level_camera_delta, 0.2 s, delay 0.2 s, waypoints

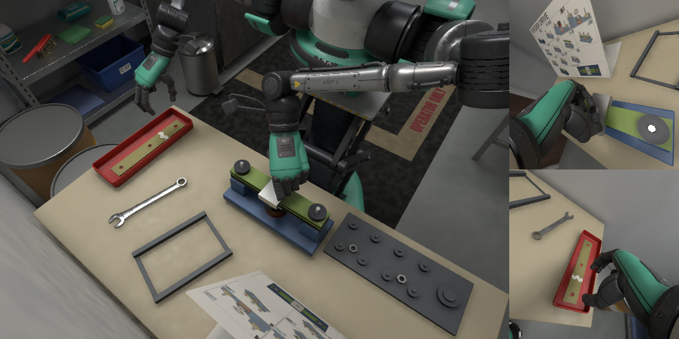R -273 589 669, 1 100 0, -75 1 -67, 54, tips 15 12 125, 24 81 125, 7 81 125, -10 40 66, -22 39 60. L 35 586 385, 1 100 0, -8 0 100, 5, tips 18 -32 106, 18 -60 108, 6 -44 73, -10 -41 64, -21 -39 58. Base. Camera 1542, -2 80 60, 100 3 0

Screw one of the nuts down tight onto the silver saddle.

R500500500500500500499t500501500i500500500m500500500r500500499l500500500 L499500498501606500495t501486494i503514493m500500496r500500497l501500497 B500500500
